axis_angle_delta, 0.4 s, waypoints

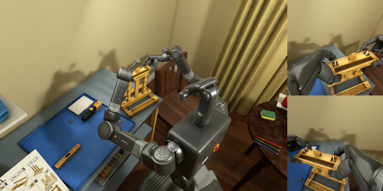R 555 -207 281, 5 64 -77, 100 -7 1, 48, tips 16 14 125, 24 77 126, 7 76 125, -10 43 56, -22 42 51. L 566 -62 281, -4 -54 -84, -100 8 -1, 48, tips 15 -15 124, 24 -78 125, 6 -78 125, -10 -40 58, -21 -41 52. Base. Camera -152 612 1137, 46 -53 -72, -70 -71 7

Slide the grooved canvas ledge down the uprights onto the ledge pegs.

right position: 0.1 0.0 -3.6; rotation: 0.77 -0.10 -0.63 0.8; gripper: 3.3; thumb: 0.3 3.6 -0.9; index: -0.1 -1.8 -0.3; middle: -0.1 -1.9 -0.6; ring: 0.0 0.0 0.0; little: 0.1 -0.1 0.1
left position: 0.0 0.1 -3.6; rotation: 0.48 0.79 0.39 0.1; gripper: 3.4; thumb: 0.2 -2.3 -0.4; index: -0.1 1.2 -0.1; middle: 0.0 1.2 -0.3; ring: 0.0 -0.1 -0.1; little: 0.0 0.0 -0.1
base: 0.0 0.0 0.0
